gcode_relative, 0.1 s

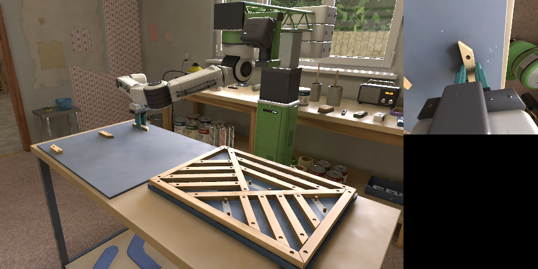R 550 -423 25, 0 0 -100, -100 0 0, 21. Base. Camera 1324 698 468, -69 -63 -35, -67 74 0

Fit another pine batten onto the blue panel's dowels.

G91 G1 X0.3 Y-0.1 Z5.1 A0.0 B0.0 C0.0 S0.0
